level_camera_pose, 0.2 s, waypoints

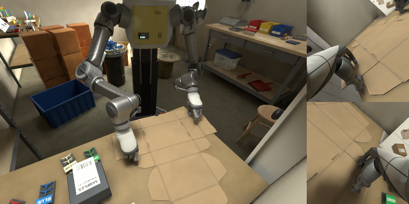R -84 607 391, -12 96 24, 43 26 -86, 27, tips 15 21 122, 17 81 123, 6 47 80, -11 44 71. L 244 608 609, 6 96 -26, -18 27 95, 26, tips 15 -22 122, 17 -81 123, 6 -47 80, -11 -43 72. Base. Camera 618, 2 63 78, 100 -3 0
R479652348488596524543526414027t500500500i500500500m500500500r500500500 L561652402506596474482527595026t500500500i500500500m500500500r500500500 B500500500

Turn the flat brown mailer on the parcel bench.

R479652353489596525538527412027i499500500m500500501 L563653402504596473487528595028t500503500 B500501500
